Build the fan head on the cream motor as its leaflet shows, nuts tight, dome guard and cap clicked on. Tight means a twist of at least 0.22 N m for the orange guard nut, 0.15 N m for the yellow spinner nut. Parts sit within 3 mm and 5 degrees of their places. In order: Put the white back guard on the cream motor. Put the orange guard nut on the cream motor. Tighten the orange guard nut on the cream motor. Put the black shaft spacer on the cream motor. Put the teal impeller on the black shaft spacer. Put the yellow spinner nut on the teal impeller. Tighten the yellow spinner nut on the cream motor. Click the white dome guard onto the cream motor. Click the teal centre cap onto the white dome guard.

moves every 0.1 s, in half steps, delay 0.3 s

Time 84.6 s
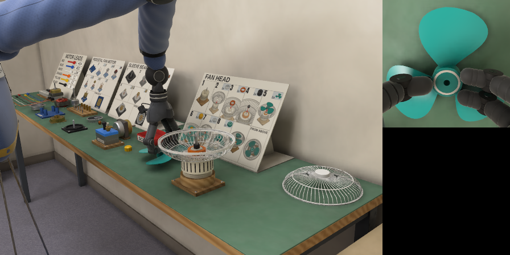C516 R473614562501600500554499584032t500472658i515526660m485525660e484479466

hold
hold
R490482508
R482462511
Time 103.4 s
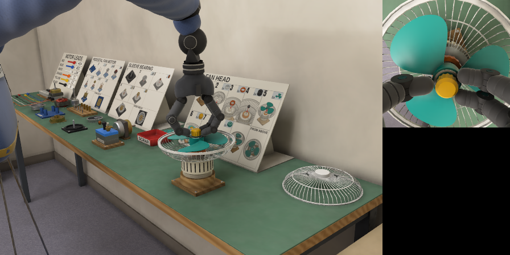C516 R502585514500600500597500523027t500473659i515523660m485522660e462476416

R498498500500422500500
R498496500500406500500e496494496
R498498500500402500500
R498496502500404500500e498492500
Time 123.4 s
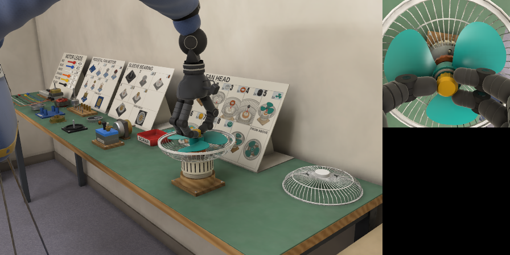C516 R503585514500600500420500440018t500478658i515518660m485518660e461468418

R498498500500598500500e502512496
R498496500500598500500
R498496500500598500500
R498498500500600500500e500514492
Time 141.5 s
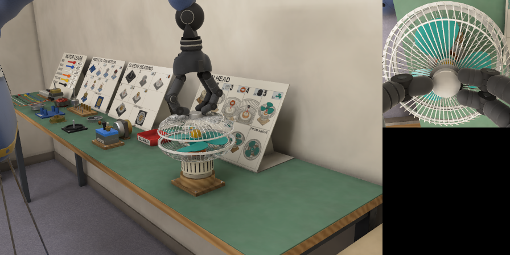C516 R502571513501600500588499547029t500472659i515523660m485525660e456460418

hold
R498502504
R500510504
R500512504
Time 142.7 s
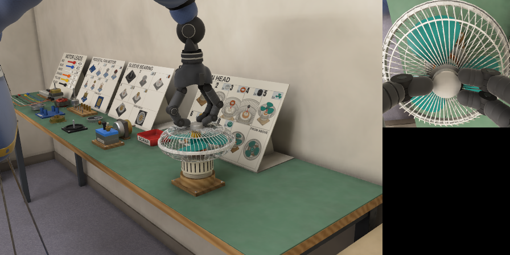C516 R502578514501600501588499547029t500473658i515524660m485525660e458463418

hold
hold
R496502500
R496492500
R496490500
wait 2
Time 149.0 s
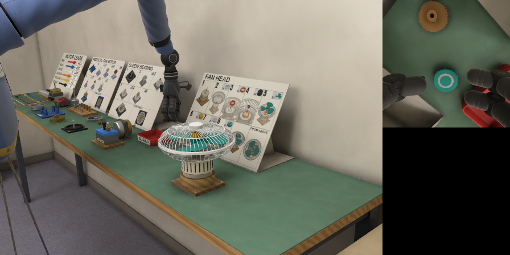C516 R480609646500600500479500402048t500464658i515535660m485535660e467463552

R496524502500460500500e510530508
R492528504500452500500e501522516
R484530505500450498500e505530514
R478530505500450498500e508532510
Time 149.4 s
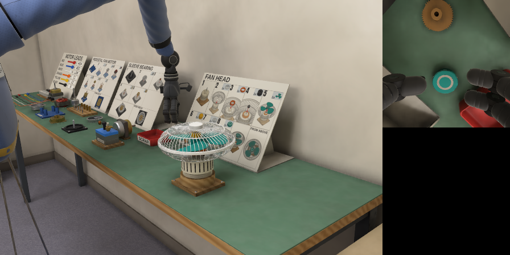C516 R480611646500600500490500400048t500464658i515535660m485535660e468465552

R478528503500456500500e503526514
R482524503500468500500e503524512
R484520501500482500500e508528506
R486516501e512534501
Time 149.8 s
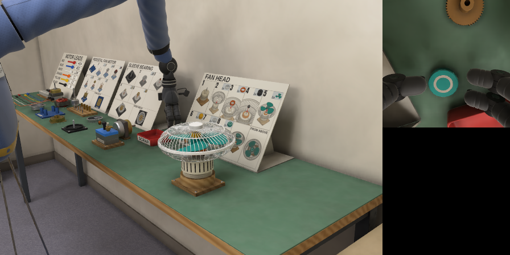C516 R477618647500600500527500404048t500464658i515535660m485535660e469470554

R492510502t500505500i500495500m500495500e512532499
hold
Ri500495500
Rt500505500i500495500m500495500
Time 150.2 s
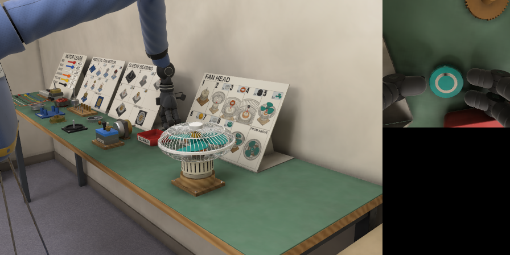C516 R474622647500600500538500407048t500464658i515535660m485535660e470474554

Rt500505500i500495500m500495500
Rt500499500i500500501
Rt500500499i500499499m500499499
Rt500503498i500496498m500497498
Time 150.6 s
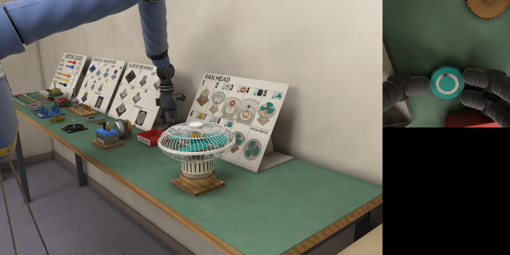C516 R474623647500600500537500407037t500469658i515529660m485529660e471476554

R498500502t500505498i500496498m500497498
Rt500504499i500497499
Rt500505499i500496499
hold
Rt500506498i500495498m500496498
Ri500494498m500495498
Rt500507498
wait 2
R500490500
R502480500500506500500
R512470499500520500500
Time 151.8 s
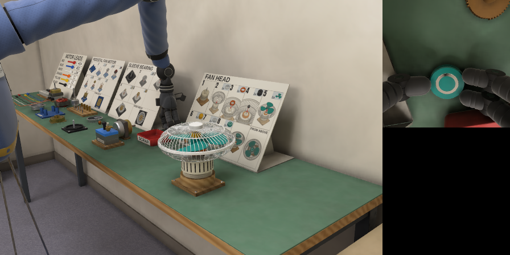C516 R474623647500600500537500407037t500469658i515529660m485529660e471476554

R522466497500536500500
R526460495498552500500
R518460499498558500500
R512464499500552500500
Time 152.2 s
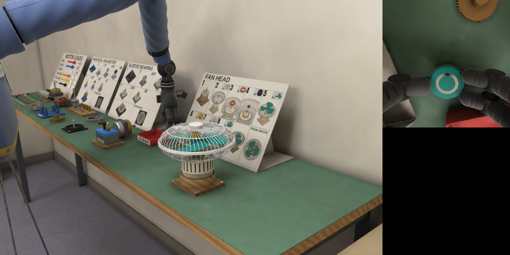C516 R476619647500600501528501404037t500470659i515529660m485529660e471474552

R504474500500536500500
R500486500500518498500
hold
R496498502498502500500
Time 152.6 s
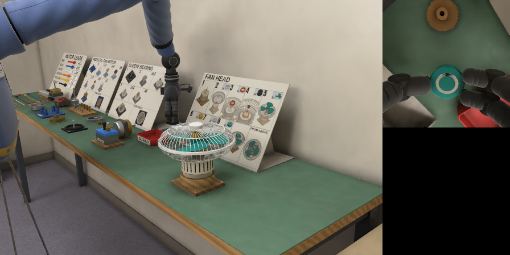C516 R480612646500600500494500400037t500470659i515529660m485529660e473475548

hold
hold
R498478494
R501458484
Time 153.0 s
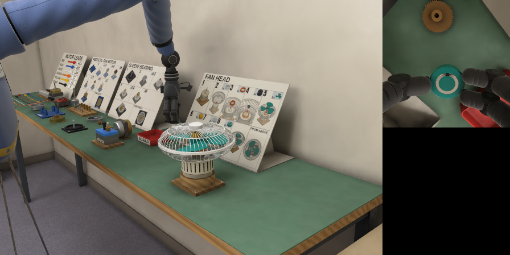C516 R480611646500600500485500401037t500470659i515529660m485529660e474475547

R506440462e502458458
R509436438e507452436
R512436416e512452416
R512444400e512458404
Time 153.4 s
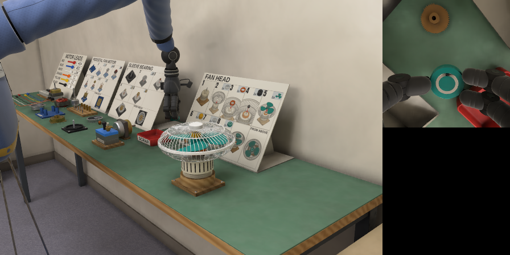C516 R480607645500600500485500401037t500470659i515529660m485529660e474472545

R515450393e510462396
R517452391e509466394
R517458391e505468394
R517462387
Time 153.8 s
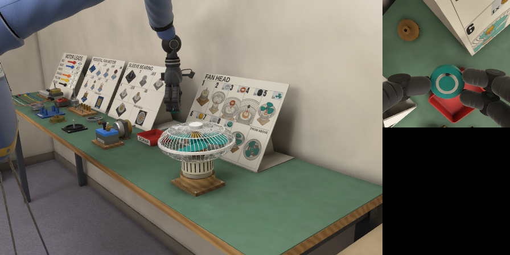C516 R484593625501600500485500401037t500470659i515529660m485529660e475461528

R515464387
R515464387
R517468385e489480389
R517470387e485484393
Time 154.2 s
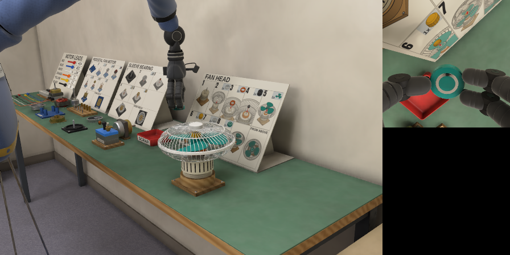C516 R487585604501600500485501401037t500470659i515529660m485529660e476453504

R517472387e483488393
R517472385e479492391
R517474385e475494393
R517476385e472500395
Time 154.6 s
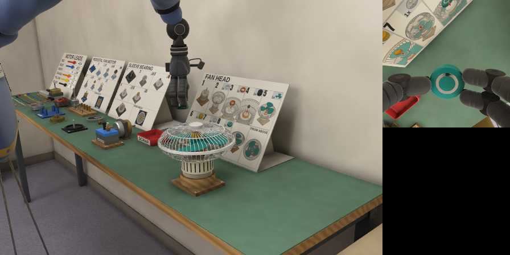C516 R492578577501600501485501401037t500470659i515529660m485529660e474449480

R517478383e469504395
R517480383e465506394
R517482383498500500500e462508400
R517486385e462514404
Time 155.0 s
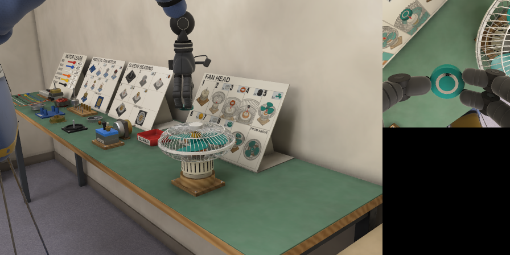C516 R496574555500600501485501401037t500470659i515529660m485529660e468447456

R517494391e466522410
R514502401e469524423
R509510428
R504514462
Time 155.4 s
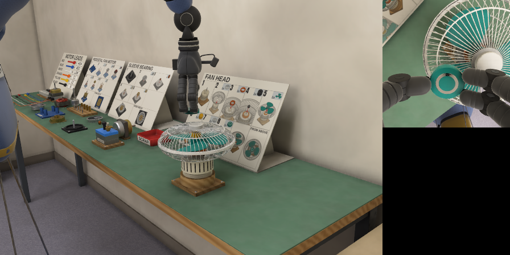C516 R500571527500600501486501401037t500470659i515529660m485529660e460449433

R501510486
hold
hold
R498496502
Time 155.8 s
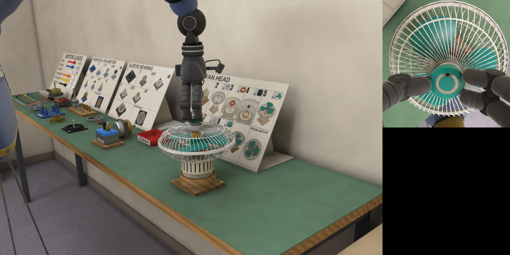C516 R503573514500600501485501401037t500470659i515529660m485529660e455453421

hold
hold
hold
R496496504
hold
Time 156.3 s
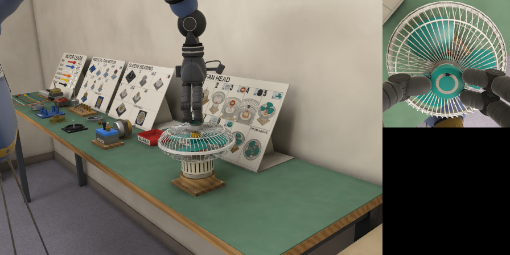C516 R503574514500600500485500401037t500470659i515529660m485529660e455454421

hold
hold
R498504502
R498510502e510526490
R498512500e513536489
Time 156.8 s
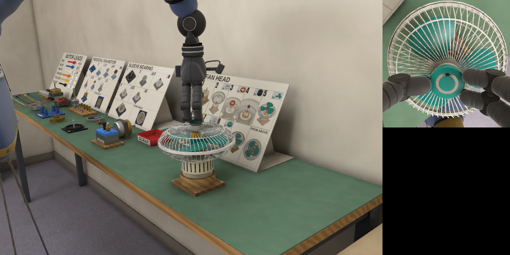C516 R503573514500600500485500401037t500470659i515529660m485529660e455454421

R498514500e511534486
R498512500
R496512502
R498512502
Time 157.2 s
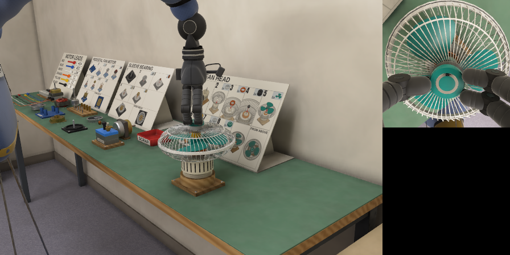C516 R503576514500600500485500401037t500470659i515529660m485529660e457457420

R498516502
R498516502
R498514500
hold
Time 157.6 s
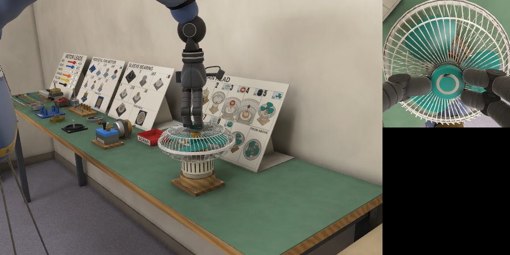C516 R503577514501600500485500401037t500470658i515530660m485530660e458459420

hold
R498500500
R498490500
R498490500
hold
R498492502
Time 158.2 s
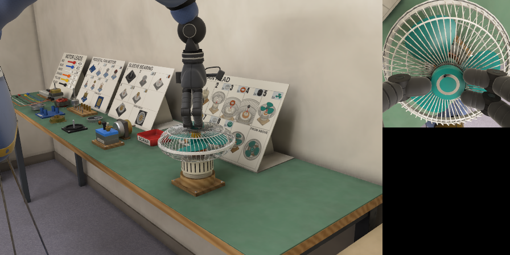C516 R503578514501600500485500401037t500470657i515530660m485530660e458460420

hold
Rt500505498i500495498m500496499
R498496502500498500500t500502499i500498499m500498499
R498498502t500499500i500501500m500501500
R498500502500498500500t500497500i500502500m500502500
Rt500496500i500504500m500504500
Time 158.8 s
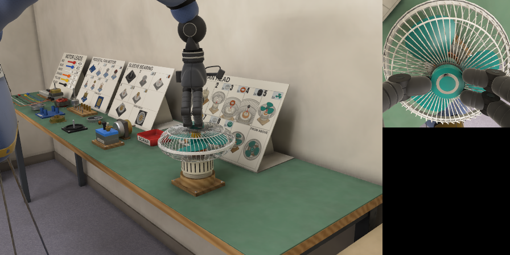C516 R503577514500600500485500401037t500470659i515529661m485529660e457460420

Rt500495500i500505500m500505501
Rt500495501i500505501
Rt500497502m500503501
hold
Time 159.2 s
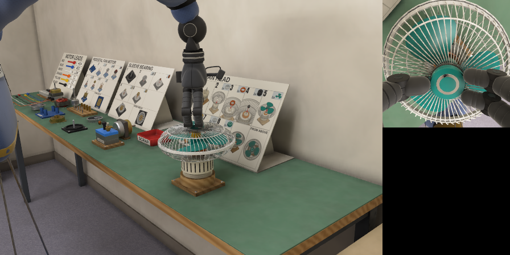C516 R503577514500600500487500401041t500468658i515531661m485531660e458460420

R496496500
hold
hold
hold
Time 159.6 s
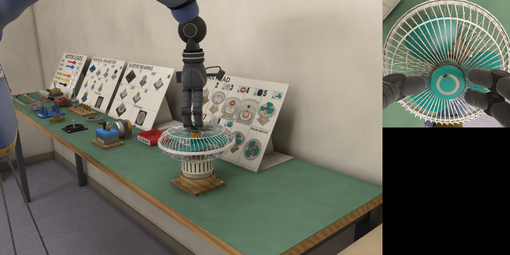C516 R503577514500600500487500401049t500463660i515536662m485535661e458460420

R496480502
R496458502
R496426502e482472497
R496404502e476460499
R498394502e474458501
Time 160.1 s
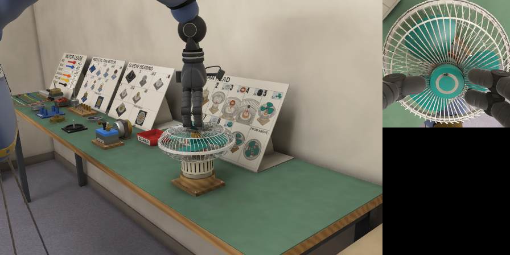C516 R503576514500600500487500401049t500463660i515536662m485535661e457459419

R498406500e478464503
R498432502
R498458502
R498480502
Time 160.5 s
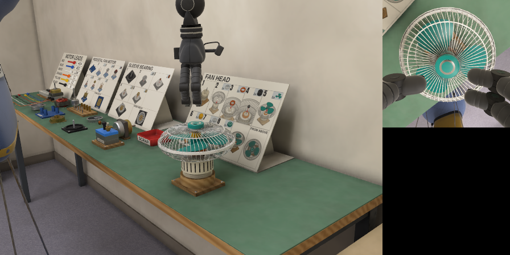C516 R502558514501600500487501401049t500463660i515536662m485535661e452452419

hold
hold
hold
hold
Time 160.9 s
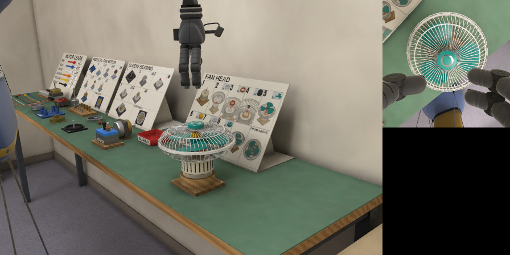C516 R503549514500600500487500401049t500463660i515536662m485535661e449447419

hold
hold
hold
hold
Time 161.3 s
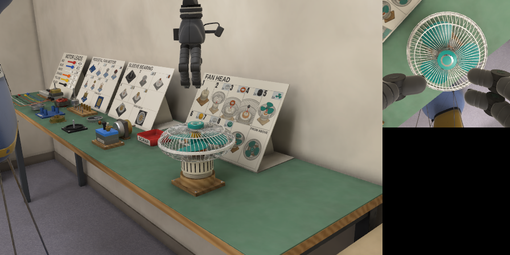C516 R502549514500600500487500401049t500463660i515536662m485535661e450447419

hold
hold
hold
hold
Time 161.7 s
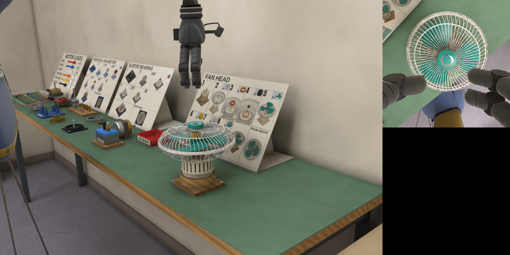C516 R502549514500600500487500401049t500463660i515536662m485535661e450447419

done
